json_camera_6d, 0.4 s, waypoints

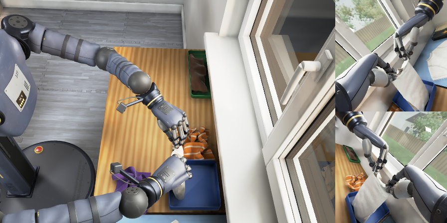R 29 170 911, 27 21 94, 66 -75 -3, 0, tips 14 40 125, 22 50 126, 10 55 127, -12 47 122, -28 49 109. L 28 99 964, 28 83 49, -68 -19 71, 0, tips 16 -43 124, 22 -53 127, 9 -52 127, -12 -47 122, -27 -49 109. Base. Camera 1846, 5 -59 -80
{"right": {"position": [0.029, 0.170, 0.911], "rotation": [-0.696, -0.632, 0.340, 0.664, -0.747, -0.030], "gripper": 0.000, "thumb": [0.014, 0.040, 0.125], "index": [0.022, 0.050, 0.126], "middle": [0.010, 0.055, 0.127], "ring": [-0.012, 0.047, 0.122], "little": [-0.028, 0.049, 0.109]}, "left": {"position": [0.028, 0.099, 0.964], "rotation": [-0.680, 0.532, -0.505, -0.677, -0.190, 0.711], "gripper": 0.000, "thumb": [0.016, -0.043, 0.124], "index": [0.022, -0.053, 0.127], "middle": [0.009, -0.052, 0.127], "ring": [-0.012, -0.047, 0.122], "little": [-0.027, -0.049, 0.109]}, "base": [0.000, 0.000, 0.000]}

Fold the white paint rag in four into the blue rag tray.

{"right": {"position": [0.038, 0.181, 0.927], "rotation": [-0.696, -0.633, 0.340, 0.665, -0.747, -0.029], "gripper": 0.000, "thumb": [0.021, 0.080, 0.102], "index": [0.018, 0.026, 0.113], "middle": [0.005, 0.039, 0.119], "ring": [-0.012, 0.048, 0.122], "little": [-0.028, 0.050, 0.109]}, "left": {"position": [0.037, 0.109, 0.980], "rotation": [-0.680, 0.530, -0.507, -0.674, -0.179, 0.717], "gripper": 0.000, "thumb": [0.020, -0.079, 0.103], "index": [0.018, -0.029, 0.115], "middle": [0.005, -0.038, 0.119], "ring": [-0.012, -0.047, 0.122], "little": [-0.028, -0.049, 0.109]}, "base": [0.000, 0.000, 0.000]}
